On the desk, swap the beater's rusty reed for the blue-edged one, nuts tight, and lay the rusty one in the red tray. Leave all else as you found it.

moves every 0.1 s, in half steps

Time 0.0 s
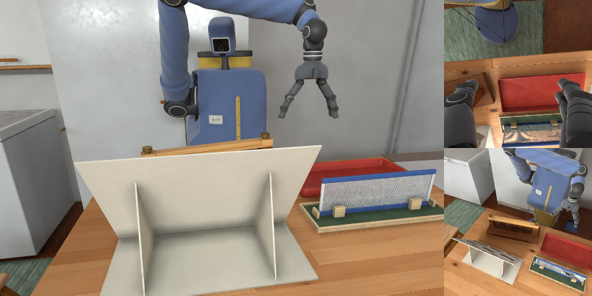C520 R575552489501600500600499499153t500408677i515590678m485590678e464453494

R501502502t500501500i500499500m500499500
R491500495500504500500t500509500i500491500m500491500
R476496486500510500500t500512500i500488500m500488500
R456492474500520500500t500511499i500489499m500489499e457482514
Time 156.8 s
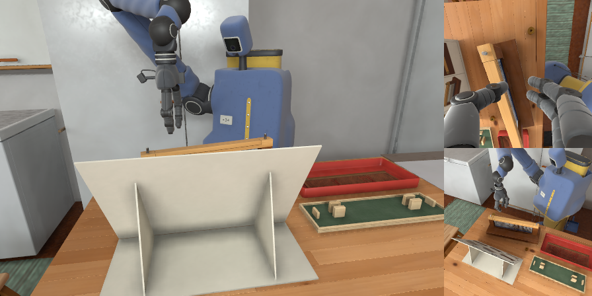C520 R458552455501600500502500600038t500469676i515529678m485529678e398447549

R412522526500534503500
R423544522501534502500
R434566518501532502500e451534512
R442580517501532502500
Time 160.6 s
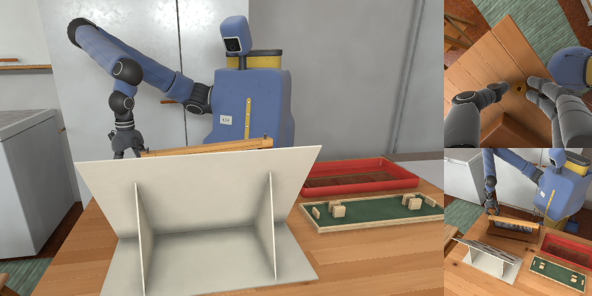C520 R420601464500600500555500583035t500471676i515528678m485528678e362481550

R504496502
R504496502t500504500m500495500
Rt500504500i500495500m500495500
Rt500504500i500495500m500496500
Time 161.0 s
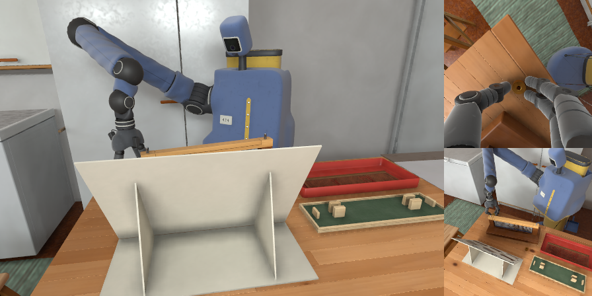C520 R421601465500600500555500583025t500475676i515523678m485523678e363480550

R503500500t500504500m500495500
Rt500504500i500495500m500495500
Rt500499500i500495500
Rt500501500i500499500m500499500
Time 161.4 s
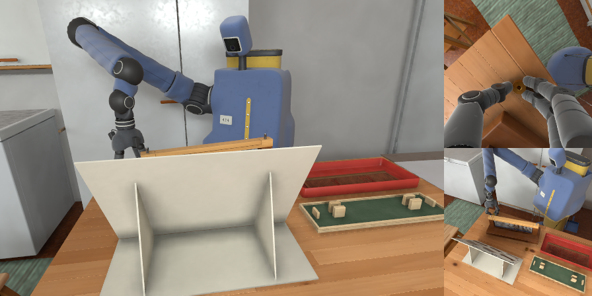C520 R421601464500600500555500583018t500478677i515519678m485519678e363480550

Rt500507498i500496498m500496498
Rt500514495i500492497m500492497
Rt500517493i500488495m500489495
Rm500489496
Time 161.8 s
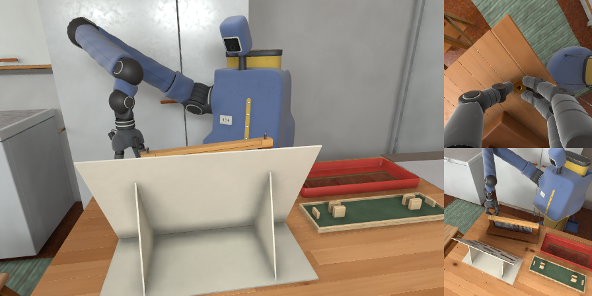C520 R421601464500600500555500583015t500480676i515518678m485518678e363480550

Rt500515494i500487495m500488496
hold
Rm500489496
hold
hold
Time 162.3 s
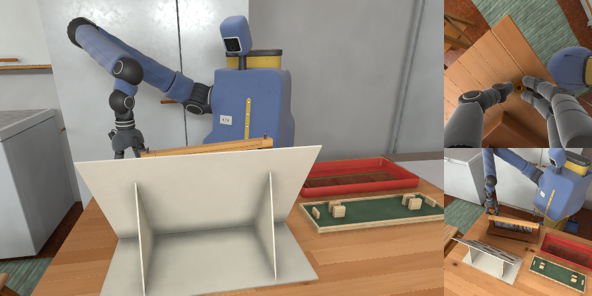C520 R421601464500600500555500583015t500481676i515518678m485517677e363480550

R503486500
R503468500500496500500
R507446496500482500500e516468516
R511430491500464500500e527456517
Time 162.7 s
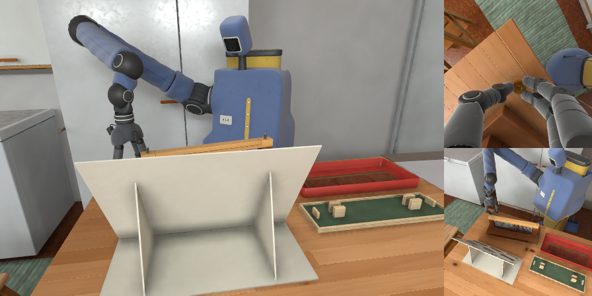C520 R421594464500600500550500587015t500481676i515518678m485517677e364477552

R517422486500440500500e534452513
R517426483500422500500e536454509
R516434482500416500500e539454507
R516438482500412500500e541456505
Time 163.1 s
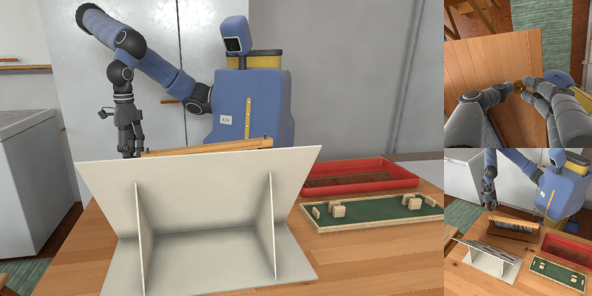C520 R424578460500600500498500600015t500481676i515518678m485517677e372466554

R519442482500410500500e539458504
R517444483500412500500e539460504
R517446483500412500500e542460504
R519446482500410500500e547460503
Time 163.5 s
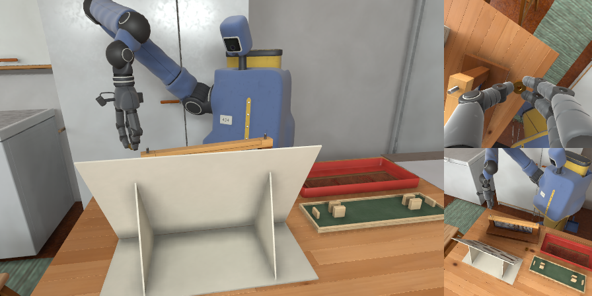C520 R427565456500600500435500576015t500481676i515518678m485517677e382457555

R522446479500408500500e551458502
R525444474500408500500e556458498
R529450469500408500500e560460492
R538466458502406499500e565466478
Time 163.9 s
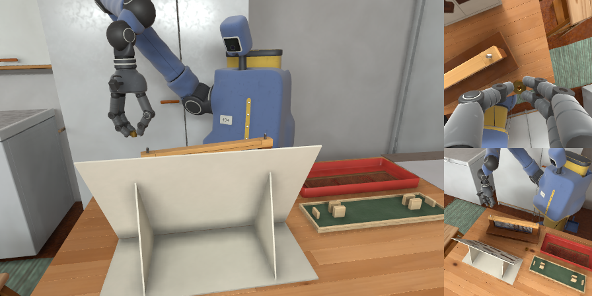C520 R433553451500600500401500515015t500481676i515518678m485517677e394447555

R545482450502410499500e556480461
R549500446500422500500e532504445
R543512452499442498500e521512447
R527524470499470498500
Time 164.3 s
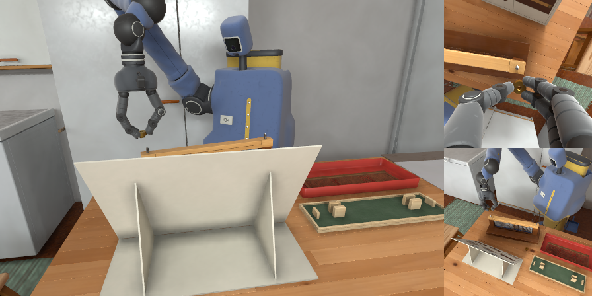C520 R442552439500600501409501458015t500481676i515518678m485517677e404446544

R514522491
R506514501
hold
hold
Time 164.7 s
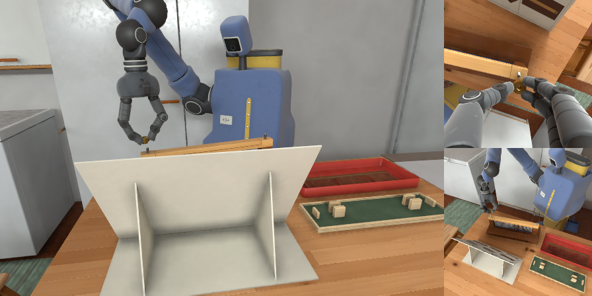C520 R443555438501600500411501455015t500481676i515518678m485517677e404447542

hold
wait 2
Rt500514495i500486495
hold
hold
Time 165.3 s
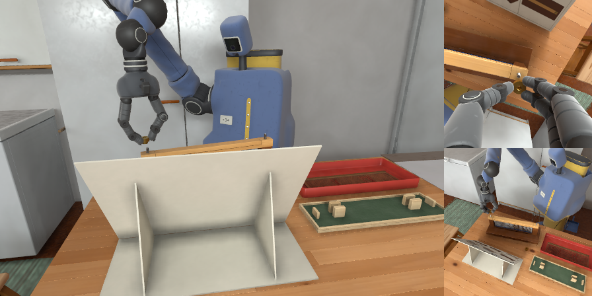C520 R443555438501600500411501455015t500480676i515518678m485517677e404447542

R511502494500498503500
R514504486
R516504484
R511504491
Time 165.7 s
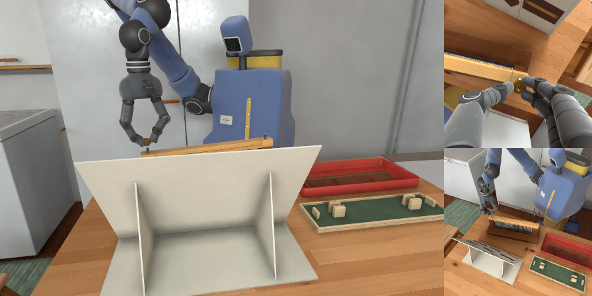C520 R446556435499600500411500454015t500480676i515518678m485517677e406447539

R506506498
R503510500
R503514500
R503512500
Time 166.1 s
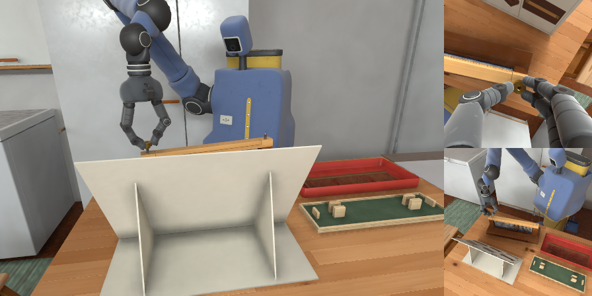C520 R446558434499600500411500454015t500480676i515518678m485517677e406448538

R503508500
hold
hold
hold
R504508502
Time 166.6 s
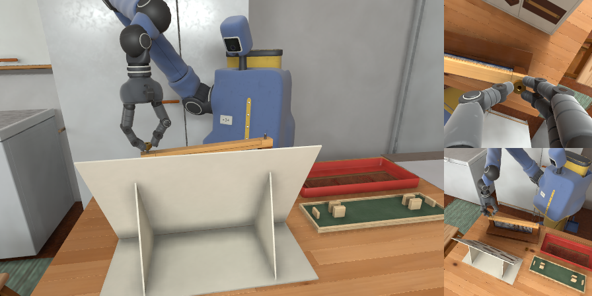C520 R446558434500600500411500454015t500480676i515518678m485517677e405449537

R501514502
R501510502
hold
hold
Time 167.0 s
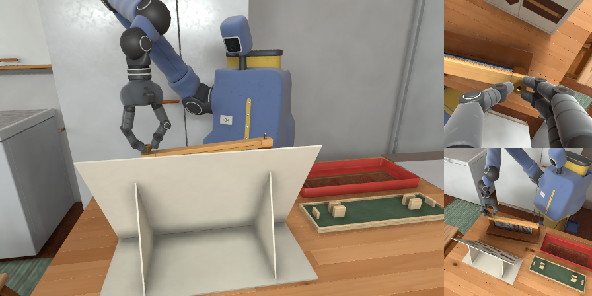C520 R446560434500600500411499454015t500480676i515517678m485517677e405449537

R503504500500542500500e476524486
R503504500500586500500
R503504500500598500500
R503504500501598502500
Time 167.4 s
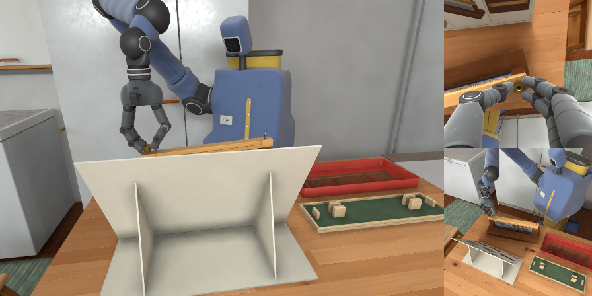C520 R446560434500600500401500511014t500480676i515517678m485516677e399455534

R503504500501598502500
R501504502500598500500e481522487
R503504503500596500500
R503504503501596502500t500515494i500487495m500491497
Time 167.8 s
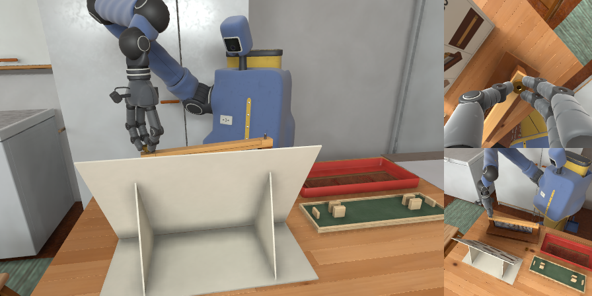C520 R446560434500600500434500576014t500480676i515517678m485516677e395460531

R503504503501598502500
R503504503500598503500e483522488
R503504503500598500500
R502504506500598500500e484522490
